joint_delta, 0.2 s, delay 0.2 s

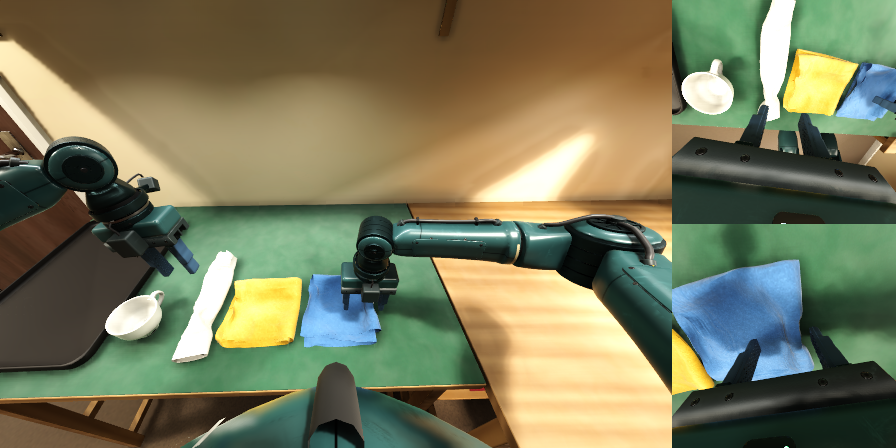R joints 77 28 -96 104 76 -80 -102, 404 -63 827, 0 3 -100, 0 -100 -3, 70. L joints 74 71 -65 116 96 -94 -136, 392 293 973, 0 -16 -99, -1 -99 16, 43. Torso joints 373. Base. Head 0 40. Camera 114 0 1311, 77 0 -64, 0 -100 0

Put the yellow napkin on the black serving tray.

R489497494492488510499500 B500500500
